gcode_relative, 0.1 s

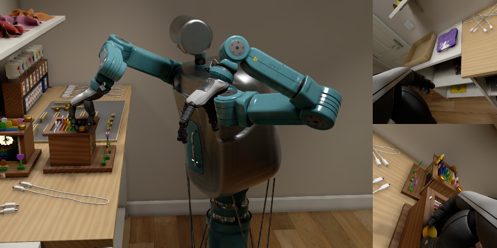R 537 45 154, 0 0 -100, 81 -59 0, 18, tips 16 32 124, 24 65 125, 6 64 125. L 297 470 246, 0 0 -100, -91 -42 0, 96, tips 15 12 123, 21 -106 124, 4 -106 125. Base. Camera 705 1598 638, -30 -91 -30, -95 31 1

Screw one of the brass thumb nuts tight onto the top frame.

T1 G91 G1 X0.3 Y0.2 Z-0.6 A0.1 B0.1 C0.9 S3.0
T1 M100 (thumb) -0.6 -3.3 1.1
T1 M100 (index) 0.0 2.1 0.0
T1 M100 (middle) 0.1 1.9 0.2
